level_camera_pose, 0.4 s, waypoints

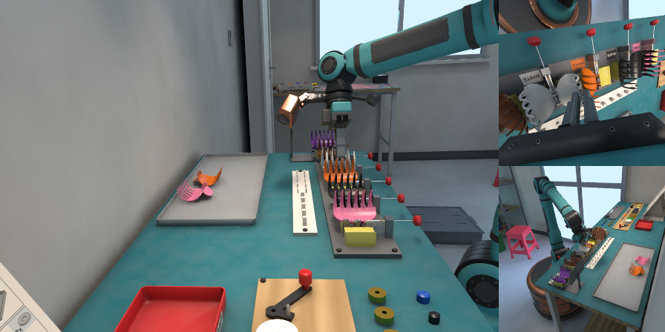R 219 270 955, -5 91 -42, -8 -42 -90, 8. Camera 365, -2 29 96, 100 5 0
R555568489495591458492458410008

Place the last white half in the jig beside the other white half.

R555569489495591458492458410000
